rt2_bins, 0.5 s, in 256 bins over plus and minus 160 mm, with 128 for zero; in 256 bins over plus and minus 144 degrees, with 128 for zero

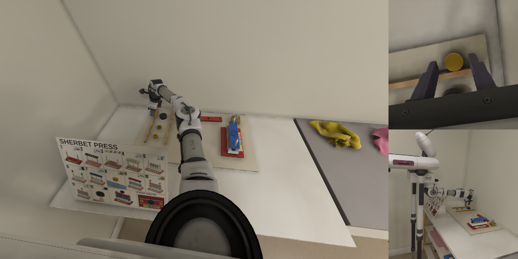R 888 368 841, 6 34 -94, 100 3 8, 47. Base. Head 7 50. Camera 246 9 1462, 64 8 -77, 12 -99 0

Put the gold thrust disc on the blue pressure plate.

0 129 128 121 128 128 128 145 128 128 128 128 128
